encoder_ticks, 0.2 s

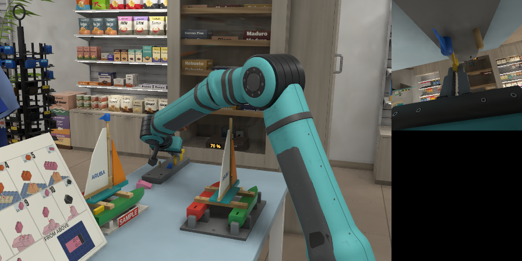R joints 42 25 92 -66 49 97, 632 -715 825, -13 -81 -57, 99 -16 0, 7. Base. Camera 264 816 1258, 18 -96 -21, -98 -19 1
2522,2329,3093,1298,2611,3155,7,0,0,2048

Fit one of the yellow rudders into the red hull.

2522,2324,3087,1306,2615,3142,0,0,0,2048
